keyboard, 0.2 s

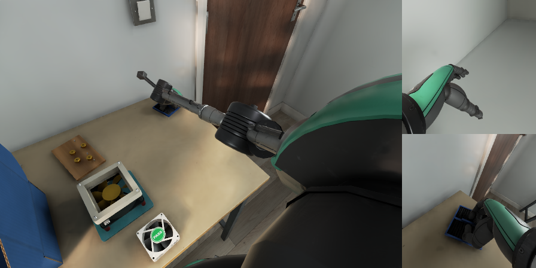R -126 562 658, -30 93 21, 56 -1 83, 6, tips 18 32 106, 18 63 108, 6 44 74, -10 40 66, -21 39 60. L -579 -174 -56, -56 -15 81, 77 27 58, 96, tips 15 12 123, 21 -106 124, 4 -106 125, -13 -107 122, -28 -104 102. Base. Head -39 46. Camera 568, 3 75 66, 100 -4 0

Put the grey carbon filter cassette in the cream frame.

R> d1 f1 w1 j1 x6 thumb 0 5 0 index 1 -5 0
